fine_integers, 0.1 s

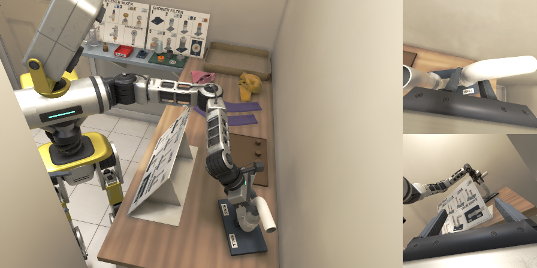R 216 -59 136, 46 85 26, 85 -34 -41, 110. L 573 441 199, 43 50 -75, 77 -64 1, 38. Base. Camera 878 -15 923, -61 43 -67, 50 86 10
21592,-5899,13573,-13731,-4479,-13693,11000,57328,44076,19946,-24437,-11452,-9278,3847,0,0,0

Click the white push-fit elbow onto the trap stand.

21568,-5899,13581,-13726,-4481,-13694,11000,57628,44268,19440,-24373,-11400,-9335,2870,-2,0,4
